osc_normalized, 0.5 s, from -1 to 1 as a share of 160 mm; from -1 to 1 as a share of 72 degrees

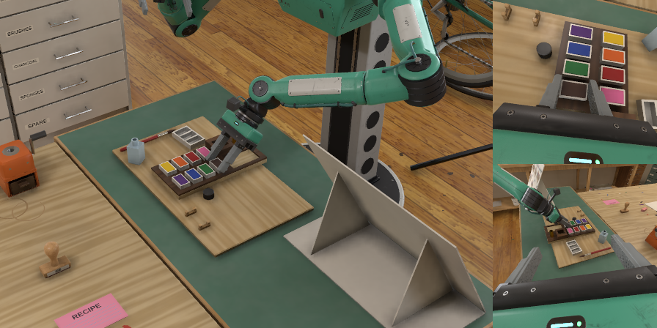R 528 -125 1075, 42 85 -31, 91 -37 19, 110. L 664 248 849, 70 -7 -71, -9 -100 1, 41. Camera 1593 1439 1975, -52 -61 -60, -76 65 0

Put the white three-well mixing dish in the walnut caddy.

[0.000, 0.000, 0.000, 0.000, 0.000, 0.000, -1.00, -0.005, 0.005, -0.002, 0.002, -0.002, 0.000, -0.02]
